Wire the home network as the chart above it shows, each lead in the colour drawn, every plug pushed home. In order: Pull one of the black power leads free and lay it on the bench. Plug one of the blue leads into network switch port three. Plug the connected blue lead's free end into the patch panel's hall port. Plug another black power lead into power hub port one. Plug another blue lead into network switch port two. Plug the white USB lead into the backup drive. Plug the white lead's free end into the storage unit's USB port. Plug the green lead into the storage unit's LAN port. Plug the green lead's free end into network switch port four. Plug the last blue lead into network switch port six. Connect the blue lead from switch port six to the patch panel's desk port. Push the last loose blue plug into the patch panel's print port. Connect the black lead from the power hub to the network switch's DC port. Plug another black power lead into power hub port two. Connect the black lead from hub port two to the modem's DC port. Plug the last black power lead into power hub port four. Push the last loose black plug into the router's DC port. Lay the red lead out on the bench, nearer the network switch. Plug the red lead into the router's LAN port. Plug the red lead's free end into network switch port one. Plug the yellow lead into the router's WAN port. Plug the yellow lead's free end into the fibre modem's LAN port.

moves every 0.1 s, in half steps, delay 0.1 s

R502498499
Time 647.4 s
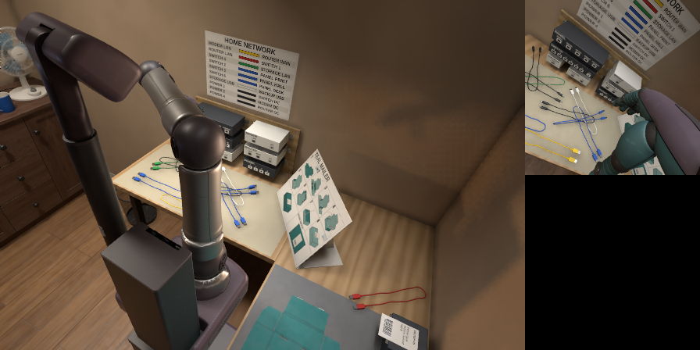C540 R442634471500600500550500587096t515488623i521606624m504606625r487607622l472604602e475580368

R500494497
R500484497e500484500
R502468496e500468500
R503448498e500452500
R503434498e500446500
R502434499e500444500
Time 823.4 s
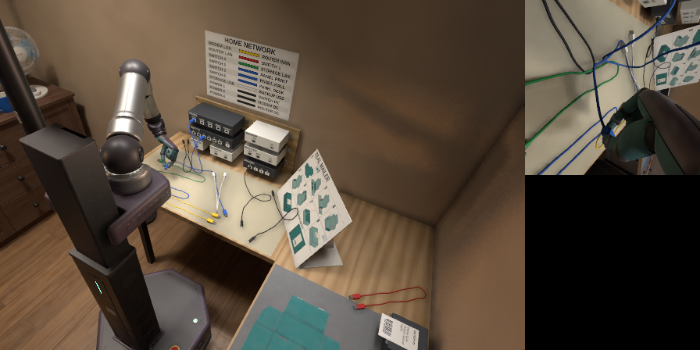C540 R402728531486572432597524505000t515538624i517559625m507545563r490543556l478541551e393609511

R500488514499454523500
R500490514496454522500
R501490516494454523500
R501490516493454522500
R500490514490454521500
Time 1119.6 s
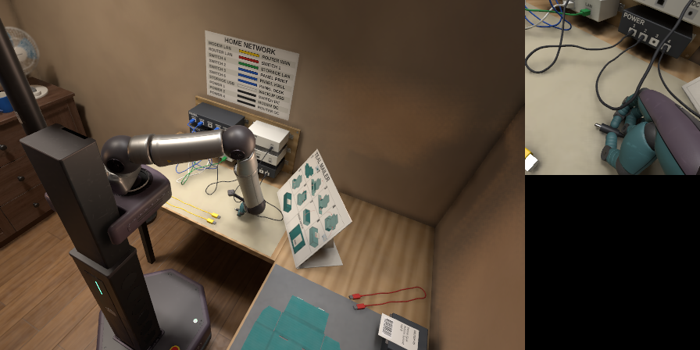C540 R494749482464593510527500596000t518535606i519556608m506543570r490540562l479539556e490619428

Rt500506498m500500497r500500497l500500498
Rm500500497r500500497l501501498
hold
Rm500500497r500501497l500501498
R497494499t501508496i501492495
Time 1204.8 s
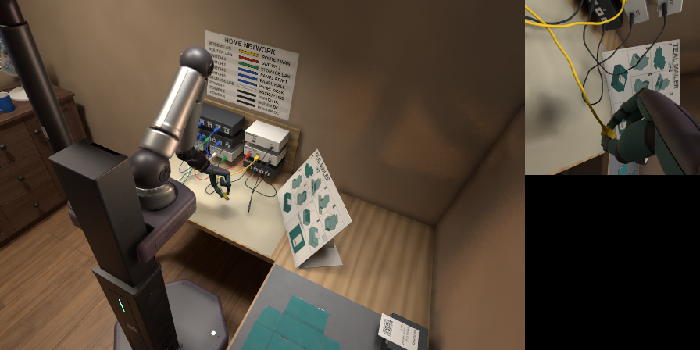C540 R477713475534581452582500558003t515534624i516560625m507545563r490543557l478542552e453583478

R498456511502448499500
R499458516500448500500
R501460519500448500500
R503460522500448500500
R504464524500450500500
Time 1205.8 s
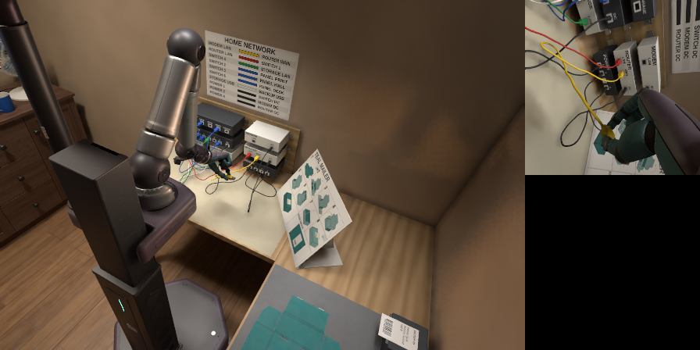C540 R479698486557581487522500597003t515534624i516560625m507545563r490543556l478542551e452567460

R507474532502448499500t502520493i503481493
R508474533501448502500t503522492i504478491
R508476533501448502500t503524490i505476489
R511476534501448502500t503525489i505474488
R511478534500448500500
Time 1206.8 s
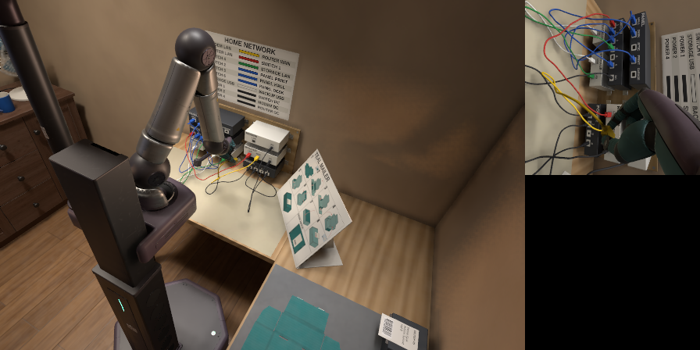C540 R483690503552581528452500588002t515535624i516560625m507545563r490543556l478542551e464563440

R520490537500448500500e559520462
R520492537500448500500e557524473
R523494537502446499500e551528489
R524498539502446499500
R530502547500448500500
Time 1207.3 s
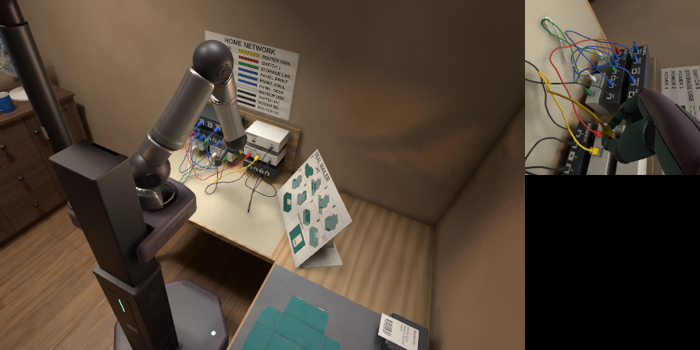C540 R487689512539580545424500565002t515535624i516560625m507545563r490543556l478542551e475567435

R535508558498450501500
R544514579498462501500t502521492i504477491
R551516593t502518493i504480492
R550516594t502515495i502483494
R542512583t503510497i498488495
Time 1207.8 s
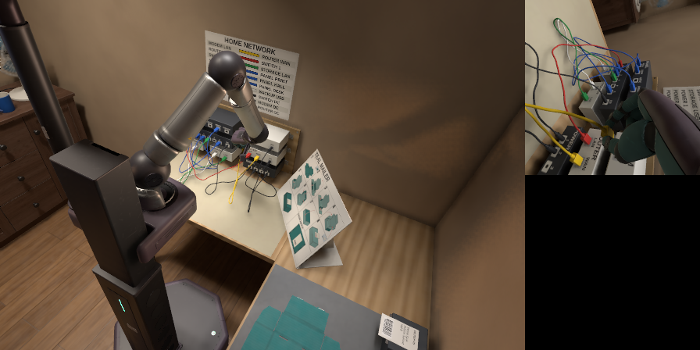C540 R496691528526581552411500545002t514535624i518560626m507545563r490543556l478542551e481577447

R526506552t504512497i500487495
R512502525t504515495i502484494
Rt502512496i501489496
R500498500
hold
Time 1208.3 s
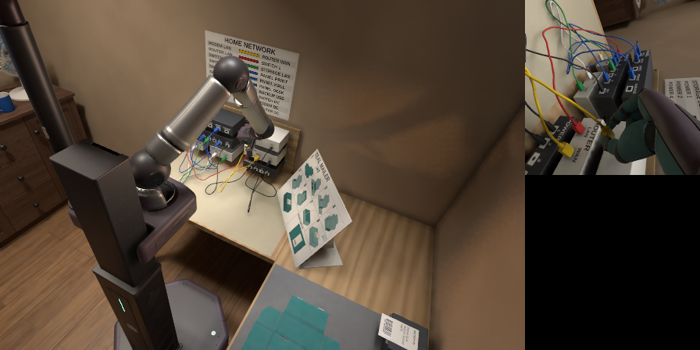C540 R499692535526581553411500545003t515534624i516560625m507545563r490543556l478542551e483580451

hold
hold
hold
R496498498
hold
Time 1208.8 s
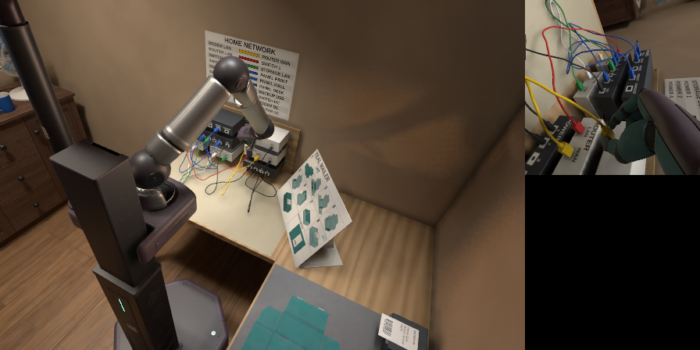C540 R499692535526581553411500545003t515534624i516560625m507545563r490543556l478542551e483580451

hold
hold
hold
R502498499498496504500
R504500499498494508500
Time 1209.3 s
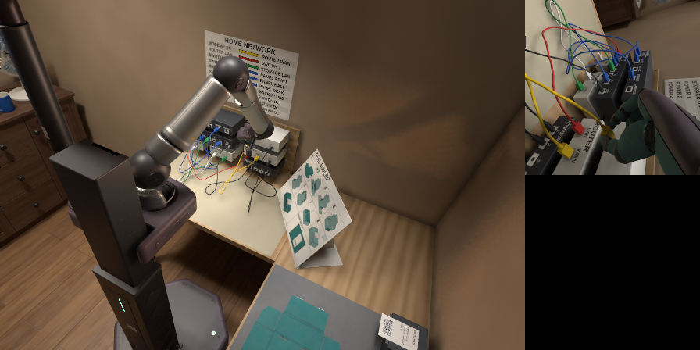C540 R499692535526581553411500545003t515534624i516560625m507545563r490543556l478542551e483580451

R507500500496494512500
R507502500496494512500
R506500501497496509500
hold
hold
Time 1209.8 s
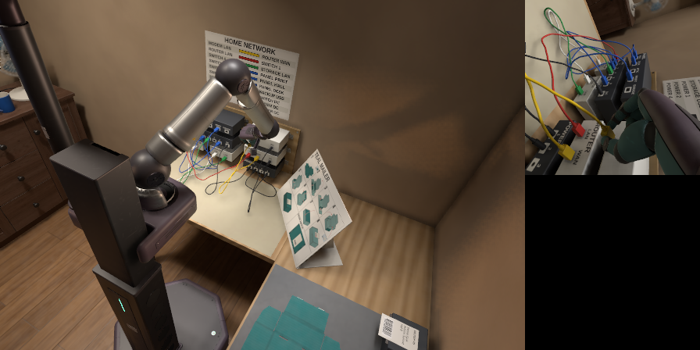C540 R500693536518584552409494541003t515534624i516560625m507545563r490543556l478542551e484583453

hold
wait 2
R499498498499502498500
hold
R501498502
R502498503
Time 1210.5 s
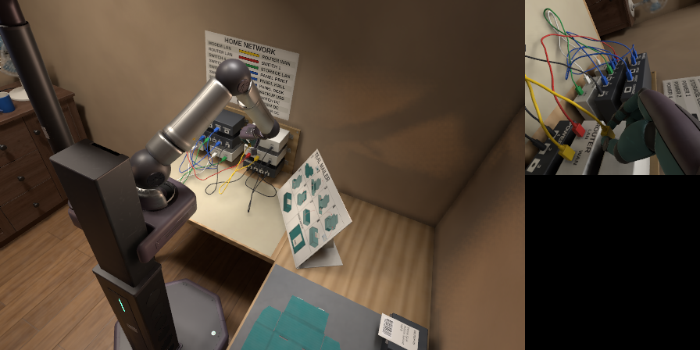C540 R500693536519584551409495542003t515534624i516560625m507545563r490543556l478542551e483582453

R505498507
R505498507
hold
hold
hold
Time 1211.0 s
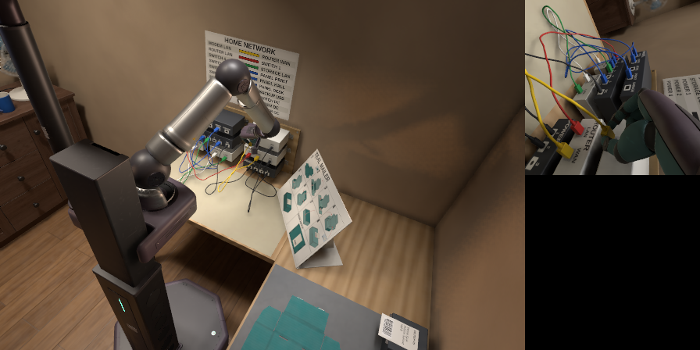C540 R501693537519584551409495542003t516534624i516560625m507545563r490543556l478542551e484583454

hold
hold
R501500502t501514496i502486496e506504498
R503500505501498497500t501516495i502485495e506508501
R506500508501496497500i503484494
R508498509502492499500t501517494i503482493
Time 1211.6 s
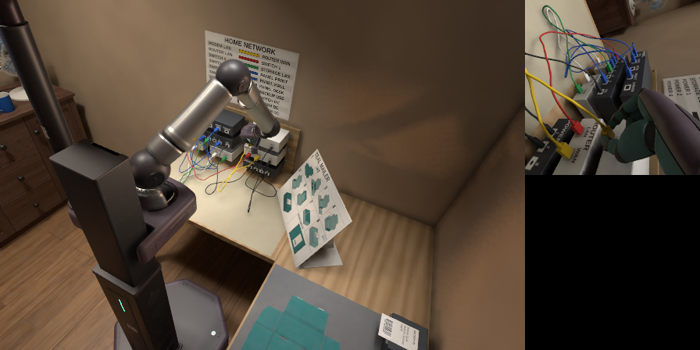C540 R501693537519584551409495542003t516535624i515560625m507545563r490543556l478542551e484584454

R510498510500492500500t502521492i504479491
R510498510500492500500t502525490i504476490
R509498513500494500500t503528488i505473487
R509500513t503531486i504470485
R508500516t502533483i504467482
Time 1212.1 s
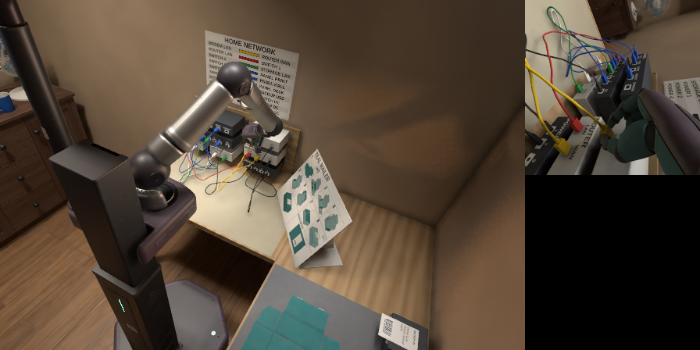C540 R502693539516584552407495537002t517535624i517560625m507545563r490543556l478542551e485586456

R510500515
R509498513502500499500
Rt502532484
hold
hold
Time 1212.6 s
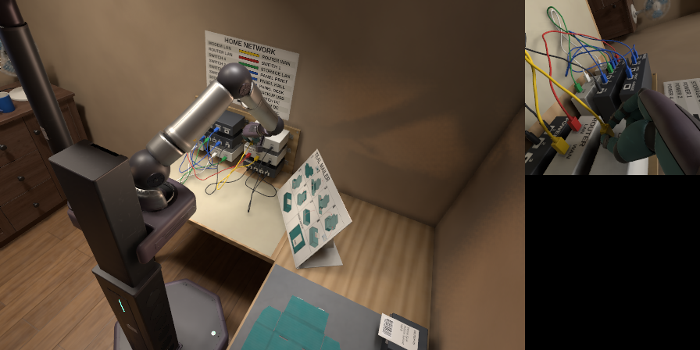C540 R503693540515584552407495536001t518536623i517560625m507545563r490543556l478542551e485586457

hold
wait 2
Rt500531485i506466482
R507500507t499529486i505469484
R505500504t499513496i502485495
R501498497t500499500i500501500
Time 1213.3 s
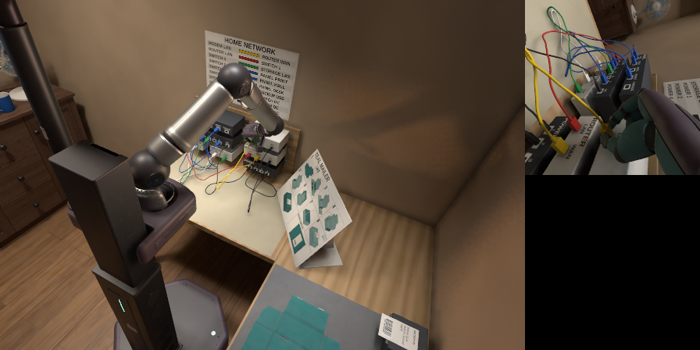C540 R503693540515584552407495536002t518536624i517561625m507545563r490543556l478542551e485586457

R498498497t500497500i500502500
R498498497t500496500i500504500
Rt499493500i500504499m500499504r500499502l500499501
Rt498494501i499504500m500499506r500498506l501498505
Rt498496500i499501500m500500506r500499504l500499504
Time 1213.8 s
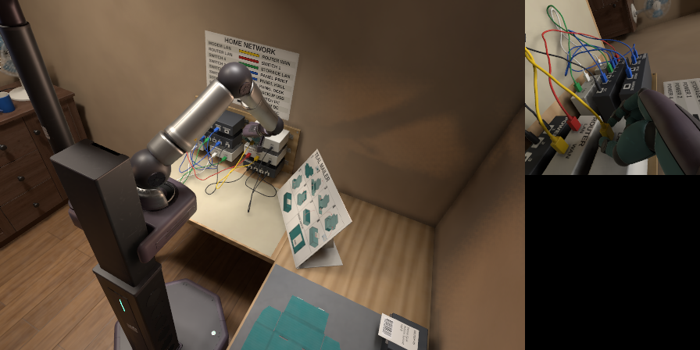C540 R503693540516584552407495536011t517529624i516567625m507544566r490542558l478540553e485586456

Rt498498500m499500506r500498506l501499503
R495486486m499499505l500500502
R490468471
R478446447m500500502r500500502l501500502
R466434426r500500502l501500502
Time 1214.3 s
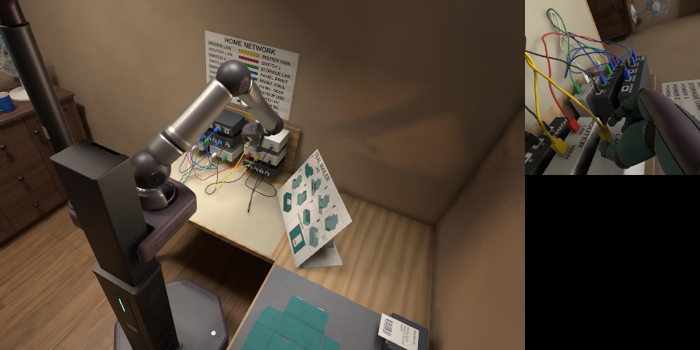C540 R501689536516584552407495536013t516527624i516567625m506543573r490540564l478540557e483582453

R463432407m500500501e455426431
R466438393l500500502
R487448385i499500500
R516458382
R546466384
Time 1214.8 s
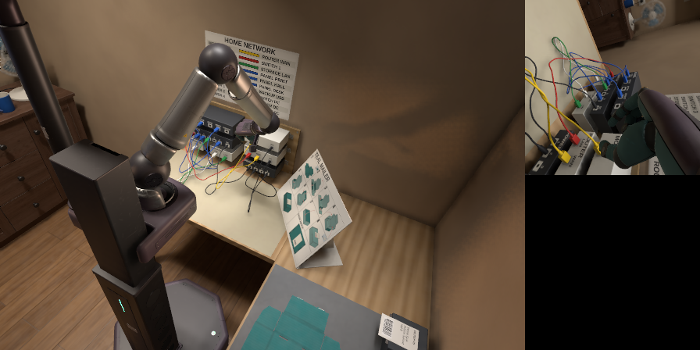C540 R497677516517583553407495536013t516527624i515567625m506543574r490540566l478539559e474568439

R566470387
R575472390
R578472391
R578474394e516502460
R576474395
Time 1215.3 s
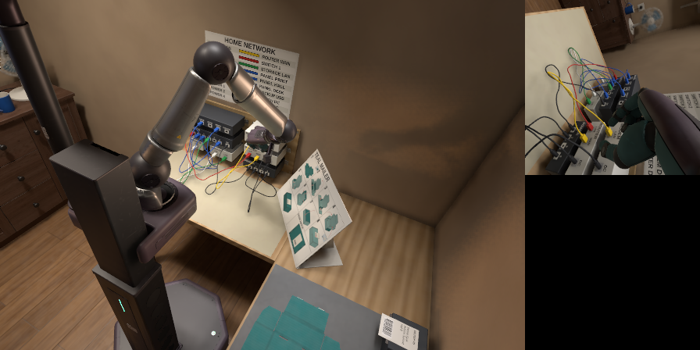C540 R512671493516583553407495536013t516527624i515567625m506543574r490540566l478539559e474566431

R570478404
R560480418
R541486443
R522490468
hold
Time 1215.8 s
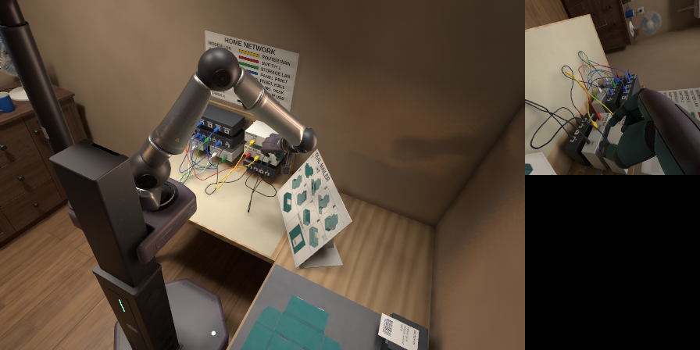C540 R523667478516583553407495536013t516527624i515567625m506543574r490540566l478539559e477567426

hold
hold
hold
hold
hold
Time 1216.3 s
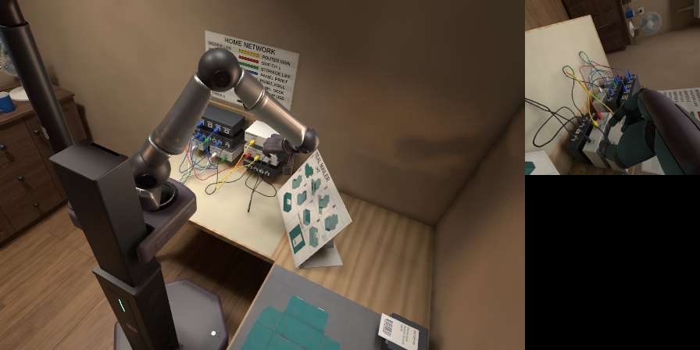C540 R523667478516584552407495536013t516527624i515567625m506543574r490540566l478539559e477567426

hold
hold
hold
hold
hold
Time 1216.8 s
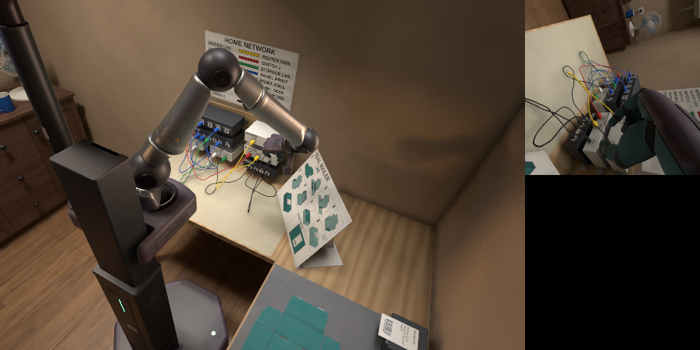C540 R523667478516584552407495536013t516527624i515567625m506543574r490540566l478539559e477567426

done
